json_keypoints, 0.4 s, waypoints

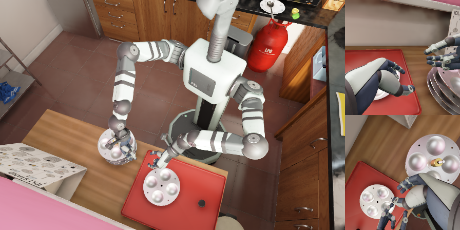R 594 -39 160, 11 82 -57, 11 -58 -81, 20, tips 12 23 104, 20 55 105, 5 55 106, -8 33 55. L 542 17 116, 24 -75 -61, -87 -45 21, 24, tips 13 -14 105, 13 -64 105, 6 -37 62, -8 -34 55. Base. Camera 707 274 1049, -39 -30 -87, -62 78 0
{"right": {"points": [581.4, -137.0, 227.5, 592.3, -27.4, 175.8, 596.5, -50.6, 143.2], "thumb": [12.4, 22.5, 104.5], "index": [20.0, 55.3, 105.5], "middle": [5.1, 55.4, 105.7], "ring": [-8.2, 33.4, 55.0]}, "left": {"points": [513.6, 107.7, 189.8, 522.9, 7.2, 121.2, 561.3, 26.9, 111.8], "thumb": [12.9, -13.9, 104.8], "index": [13.2, -64.4, 105.2], "middle": [5.6, -37.0, 62.2], "ring": [-8.2, -33.6, 55.3]}, "base": [0.0, 0.0, 0.000]}

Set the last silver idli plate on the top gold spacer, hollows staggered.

{"right": {"points": [635.3, -74.2, 151.6, 612.2, 29.1, 91.7, 626.1, 6.9, 61.4], "thumb": [12.5, 22.5, 104.5], "index": [20.0, 55.4, 105.5], "middle": [5.1, 55.5, 105.7], "ring": [-8.2, 33.8, 54.6]}, "left": {"points": [460.9, 165.8, 165.9, 502.5, 78.1, 92.0, 528.3, 112.1, 79.5], "thumb": [12.9, -14.0, 104.8], "index": [13.2, -64.3, 105.2], "middle": [5.6, -37.0, 62.3], "ring": [-8.2, -33.6, 54.8]}}
